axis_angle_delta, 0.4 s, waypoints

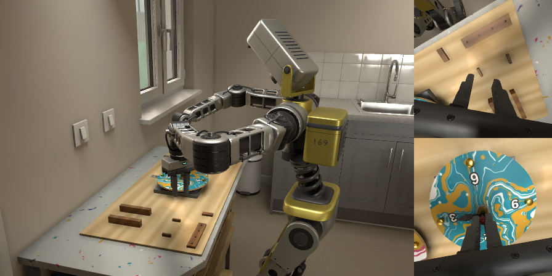R 478 60 99, -1 0 -100, -23 97 0, 11. L 324 319 142, 0 0 -100, 45 89 0, 33. Base. Camera -228 1180 651, 45 -84 -30, -88 -47 1

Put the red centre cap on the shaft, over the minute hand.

right position: 0.1 0.0 -0.5; rotation: 0.46 -0.88 -0.15 0.3; gripper: 0.0
left position: 0.0 0.0 0.0
base: 0.0 0.0 0.0
